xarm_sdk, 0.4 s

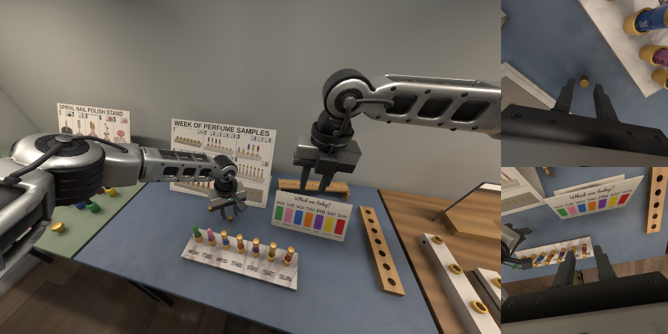R 368 -199 260, 0 0 -100, -38 -92 0, 32. L 474 5 44, 0 0 -100, -22 98 0, 32. Base. Camera 124 -13 548, 76 -12 -64, -16 -99 0
right.set_servo_cartesian([367.9, -199.5, 259.8, -179.9, -0.1, -22.5])
right.set_gripper_position(250)
left.set_servo_cartesian([474.3, 4.7, 44.2, 179.9, -0.1, -167.3])
left.set_gripper_position(250)
base.move(0.0, 0.0, 0.0)

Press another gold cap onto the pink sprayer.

right.set_servo_cartesian([367.9, -199.5, 259.7, -179.9, 0.0, -22.5])
left.set_servo_cartesian([473.9, 5.2, 30.2, 179.9, -0.1, -167.3])
base.move(-0.1, 0.0, 0.0)
